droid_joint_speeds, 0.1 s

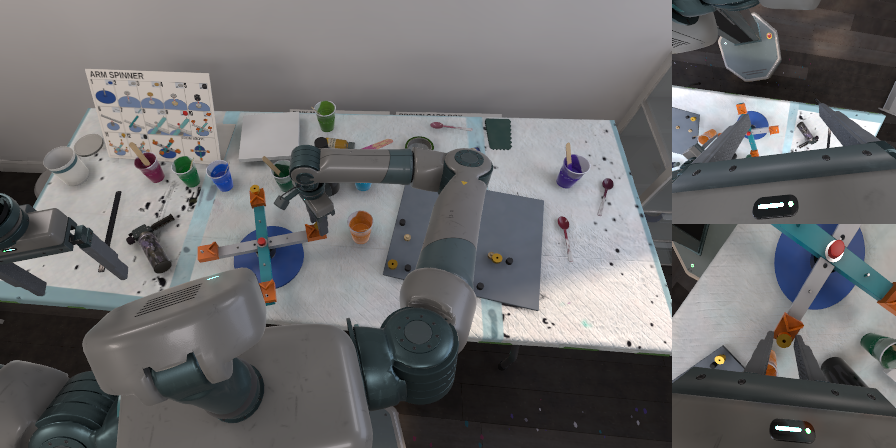R joints 73 34 -82 114 76 -94 147, 534 -131 130, 0 0 -100, 93 36 0, 38. L joints 140 60 -91 137 -42 100 -99, 303 276 485, 0 0 -100, 0 100 0, 128. Torso joints 726. Base. Camera -55 -139 1098, 51 -3 -86, -18 -98 -7

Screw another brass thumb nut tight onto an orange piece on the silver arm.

[0.10, 0.01, -0.13, 0.00, 0.05, 0.10, -2.02, 0.70, 0.00, 0.00, 0.00, 0.00, 0.00, 0.00, 0.00, 0.00, -0.001, 0.000, 0.000, 0.00]
